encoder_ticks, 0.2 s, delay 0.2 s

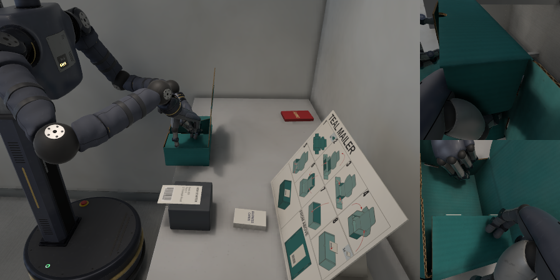R joints 54 41 -63 104 59 -63 3, 533 -112 852, 2 -7 -100, 62 78 -5, 65, tips 16 7 125, 24 87 125, 6 87 125, -10 40 66, -21 39 60. L joints 17 28 -33 98 55 -42 -88, 562 88 774, 74 -8 -66, 10 99 -1, 0, tips 18 -42 122, 22 -55 126, 5 -50 123, -10 -43 56, -22 -41 51. Torso joints 669. Base. Camera 663 -1011 1380, -4 86 -51, 100 4 -1
2657,2517,1331,3230,2722,1332,2082,65,16,7,125,24,87,125,6,87,125,-10,40,66,-21,39,60,2246,2362,1668,3163,2675,1565,1046,0,18,-42,122,22,-55,126,5,-50,123,-10,-43,56,-22,-41,51,669,0,0,2048

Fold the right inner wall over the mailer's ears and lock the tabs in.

2712,2481,1296,3097,2921,1319,1600,64,15,7,125,24,86,125,6,87,125,-10,40,65,-21,39,60,2246,2360,1662,3140,2689,1577,1024,0,21,-72,105,19,-33,116,5,-38,116,-10,-43,56,-21,-41,51,668,0,0,2048
